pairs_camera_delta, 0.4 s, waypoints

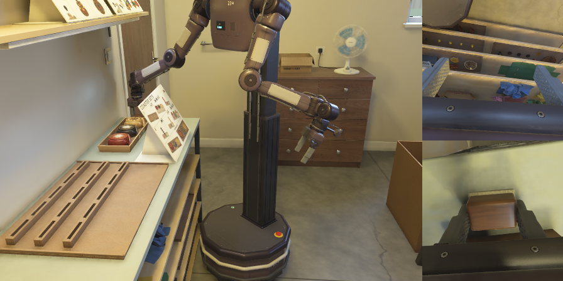R -435 -141 2202, 2 93 37, 99 3 -13, 55. L 377 58 1529, -44 83 34, -1 37 -93, 110. Base. Camera 696, -2 -93 -37

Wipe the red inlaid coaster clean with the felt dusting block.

R: position x=+0 y=-26 z=-10 grip=-10 | L: position x=+0 y=+0 z=+0 rotation rx=+0.0 ry=+0.0 rz=+0.1 | base forward=+0 left=+0 turn_left=+0.0
